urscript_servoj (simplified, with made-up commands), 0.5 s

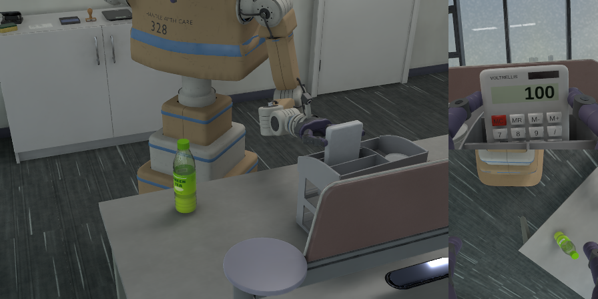R joints 158 -18 -136 55 69 94 -154, 286 46 473, 0 6 -100, 2 100 6, 126, tips 0 -74 146, 0 74 147. L joints -7 11 12 114 48 -5 87, 372 615 240, 54 80 24, 83 -56 -2, 84, tips 0 53 146, 0 -48 146. Torso joints 363. Camera 1449 920 785, -77 -43 -47, -49 87 0
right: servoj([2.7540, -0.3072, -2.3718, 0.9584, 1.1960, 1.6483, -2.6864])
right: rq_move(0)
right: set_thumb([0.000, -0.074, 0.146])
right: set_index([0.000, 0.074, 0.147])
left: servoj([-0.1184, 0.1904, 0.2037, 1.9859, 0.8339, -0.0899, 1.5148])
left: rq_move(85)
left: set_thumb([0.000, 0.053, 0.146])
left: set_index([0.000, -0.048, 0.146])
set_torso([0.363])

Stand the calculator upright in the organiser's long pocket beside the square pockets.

left: servoj([-0.1158, 0.1897, 0.2030, 1.9814, 0.8337, -0.0873, 1.5160])
left: rq_move(39)
left: set_thumb([0.000, 0.062, 0.146])
left: set_index([0.000, -0.060, 0.147])
